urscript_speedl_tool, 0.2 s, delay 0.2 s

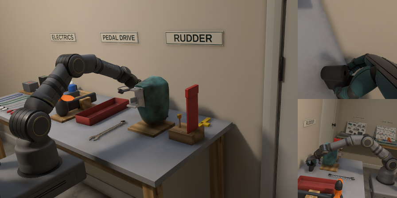R -27 479 1348, 32 91 -29, 67 0 75, 35, tips 13 16 104, 20 63 105, 5 64 105. Base. Camera 522, -3 31 95, 100 9 0

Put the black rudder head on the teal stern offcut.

speedl(in_tool([0.000, 0.000, 0.002, 0.00, 0.00, 0.00]), a=5)
rq_move(218)
set_thumb([0.000, 0.011, 0.000])
set_index([0.000, -0.007, 0.000])
set_middle([0.000, -0.015, 0.000])
set_base([0.000, 0.000, 0.00])
